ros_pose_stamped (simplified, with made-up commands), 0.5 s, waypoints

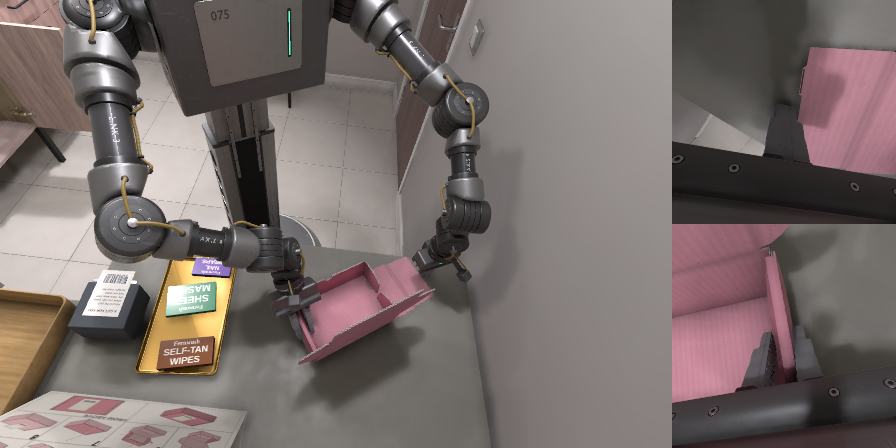R 590 -101 35, 62 -1 -79, 0 -100 1, 20. L 591 279 13, -3 2 -100, -15 -99 -2, 0. Base. Camera 832 -240 874, -47 35 -81, 49 87 9
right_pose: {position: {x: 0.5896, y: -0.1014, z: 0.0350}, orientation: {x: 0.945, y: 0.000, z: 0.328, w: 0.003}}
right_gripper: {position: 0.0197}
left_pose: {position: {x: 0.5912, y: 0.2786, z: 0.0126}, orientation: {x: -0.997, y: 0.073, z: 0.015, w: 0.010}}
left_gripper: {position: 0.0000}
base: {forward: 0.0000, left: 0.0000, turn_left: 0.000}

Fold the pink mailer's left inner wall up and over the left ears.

right_pose: {position: {x: 0.5910, y: -0.1043, z: 0.0297}, orientation: {x: 0.945, y: 0.007, z: 0.326, w: 0.025}}
right_gripper: {position: 0.0116}
left_pose: {position: {x: 0.5919, y: 0.2676, z: 0.0127}, orientation: {x: -0.997, y: 0.076, z: -0.008, w: 0.013}}
left_gripper: {position: 0.0002}
base: {forward: -0.0001, left: 0.0000, turn_left: 0.000}
